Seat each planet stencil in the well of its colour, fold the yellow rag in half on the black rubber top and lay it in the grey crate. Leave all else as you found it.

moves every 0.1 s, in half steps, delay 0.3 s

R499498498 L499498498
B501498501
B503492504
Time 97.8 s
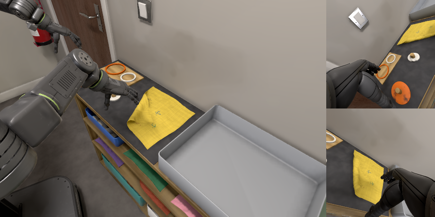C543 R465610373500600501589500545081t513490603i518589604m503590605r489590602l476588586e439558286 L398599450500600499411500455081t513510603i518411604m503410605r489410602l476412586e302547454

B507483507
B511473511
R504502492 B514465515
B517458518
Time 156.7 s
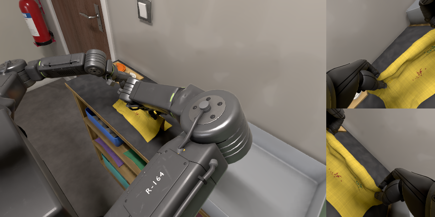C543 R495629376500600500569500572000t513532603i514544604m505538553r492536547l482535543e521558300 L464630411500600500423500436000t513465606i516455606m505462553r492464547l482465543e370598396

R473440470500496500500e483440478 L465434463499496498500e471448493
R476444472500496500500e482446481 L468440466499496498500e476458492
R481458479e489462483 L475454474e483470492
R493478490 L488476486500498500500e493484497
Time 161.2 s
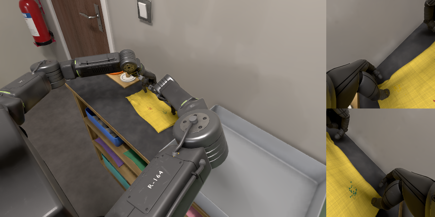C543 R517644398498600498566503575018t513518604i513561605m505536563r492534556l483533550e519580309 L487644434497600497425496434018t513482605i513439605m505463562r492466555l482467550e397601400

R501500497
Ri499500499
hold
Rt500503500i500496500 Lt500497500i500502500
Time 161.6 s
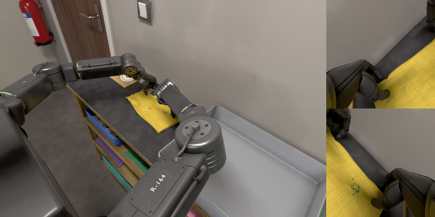C543 R517646397498600498566503575019t513517604i513561605m505537563r492534556l483533550e519582309 L487647434498600497425497434019t513483605i513438605m505463562r492466555l482467550e397602399

Rt500505500i500496500 L499500498t500495500i500504500
L497500499t500495500
R501500494t500504500i500494500 Lt500495500i500505500
Rt500504500 Lt500495500i500505500
Rt500504500i500495500 Li500505500
Rt500504500i501493500 Lt500496500i500506500
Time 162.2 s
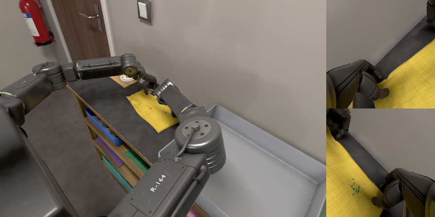C543 R518646397498600498566503575014t513521604i513558605m505537563r492534556l483533550e519582309 L487647434498600498425497434014t513479605i513440605m505463562r492466555l482467550e397602399

Rt500504500i501493500 Lt500495500i501507500
Rt500504500i501492499 L499502498501500502500t500495500i501507500
R499502498t500504500i501491499 Lt500495500i501509499
Rt500504500i501492499 Lt500495500i501510499
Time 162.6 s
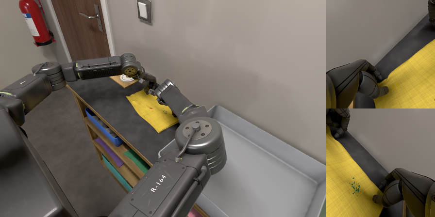C543 R518646397498600498566503575008t513526604i513555606m505537563r492534556l483533550e520582308 L487647434498600498425497434008t513474605i512443606m505463562r492466555l482467550e397602399

Rt500505500i501493499 Lt500495500i501510499
Rt499505500i501492499 Lt500494499i501508499
Rt500505500i501494499 Lt500494500i501508499
Rt500506500 Lt500494499i501507498
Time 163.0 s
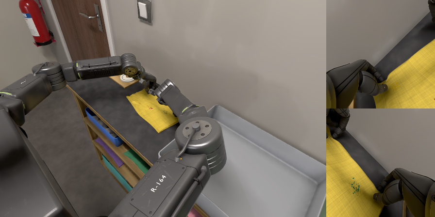C543 R518646397498600498566503575000t513530605i513548606m505537563r492534556l483533550e520582309 L487647435498600498425497434000t513469605i513449606m505463562r492466555l482467550e397602399

Rt500507499i501494498 L501502497t500493499i501507498
Ri500497499 L501502497t500496499i501507498
R501500497t500510497i501491497m500500499r500500499 L501500497t500492497
R501496497t501515495i502486495m500500497r500500497l500500498 L501496497t501487496i502512496m500500498r500500498l500499498
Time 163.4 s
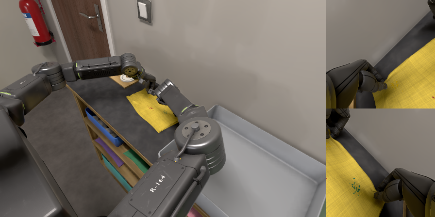C543 R518646397498600498566503575000t513531606i514544606m505537563r492534556l483533550e519582309 L486647434497600498425497434000t513466606i514454606m505463562r492466555l482467550e397602399

R501490497t502517493i503483493 L501490497t501482494i503516494m500500497l501500498
R501484497m500500497l500500498 L499482498r500500497
R496474493m500500497r500500498l500500498 L496472493m500500497l501500498
R493466490r500500498 L493464490m500500497r500500498
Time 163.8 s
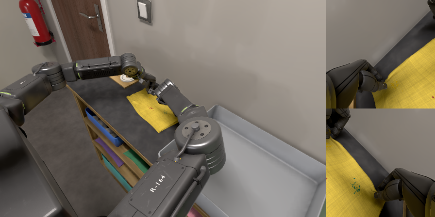C543 R518646397498600498566503575000t512532606i514544606m505537561r492534554l482533549e520582308 L486646434497600498425496434000t513466606i514455606m505463561r492466554l482467549e397602399

R489462488m500500497r500500498l500500498 L491460487r500500498l500500498
R491462487r500500498 L489460488i503516494m500500497r500500498l500500498
R493474490m500500498r500500498l500501498 L493472490r500500498
Rm500500498r500500498 L497484495m500500498r500500498l500500498
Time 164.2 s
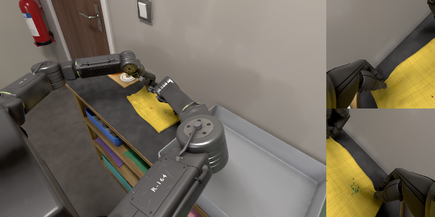C543 R517642397498600498566503575000t513532605i515543606m505537557r492534551l482533547e520579307 L486642434497600498425497434000t512465606i514455606m505463558r492466552l483467547e396600400

R498494497m500500498r500501498l500501498 Lm500500498r500500498l500499498
Rm500500498
Rm500501498 Lm500499498r499499499
Rr499501499l500501499 Ll500499499
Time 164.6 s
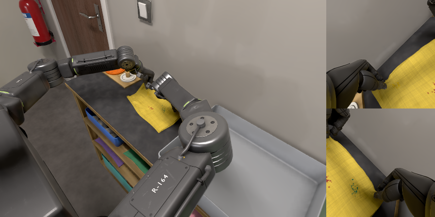C543 R516638396498600498566503575000t513532605i515543606m505537555r492533549l482534545e521576307 L485638433497600498425497434000t512466606i514455606m505463555r492467550l482467545e395599400

Lr500499499
Lr500499499
Rr500501499 L499498496r500499499
hold
Lr500499499
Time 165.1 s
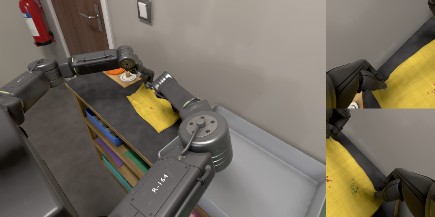C543 R516638396498600498566503575000t513532605i515543606m505538553r491535547l482536543e521576307 L485638433497600498425497434000t512466606i514456606m505462553r492465547l482465543e395599400

Rr500501500 L501498497
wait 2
R496482491 L494480492
R490460485 L486458483
R481426476502500499500 L475424471502500499500e475470502
R471400469 L465398463501500497500e466450504
R468382464502500499500 L460382459502500496500e461430503
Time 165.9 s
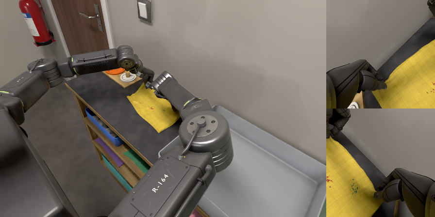C543 R515635395498600498566503575000t513532605i515543606m505538552r492536547l482536543e521575306 L484635432497600498425497434000t512466606i514455606m505462553r492464547l482465543e394598400

R465376463501500497500e494420473 L458376456e458416499
R467374462501500497500e484408472 L458376456e461412495
R469376461e475400466 L460376452500500500500e464412490
R480380449502500499500e477396453 L471378443502502499500e475414488
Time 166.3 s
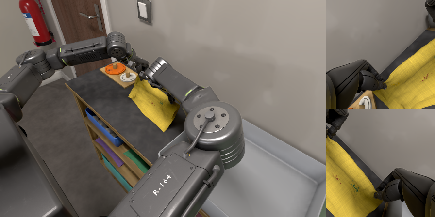C543 R510617390499600499566501575000t513532605i515543606m505538552r492536547l482536543e523563302 L478617426499600500425499434000t512466606i514456606m505462553r492464547l482465543e386587400

R495388436e486406437 L486388430502504499500e487416485
R523414417502502499500e510428418 L517414411500506500500e512416485
R549442401e523442402 L546442396500510500500e536416485
R571470391498504501500e538462392 L568468391498510501500e554416483
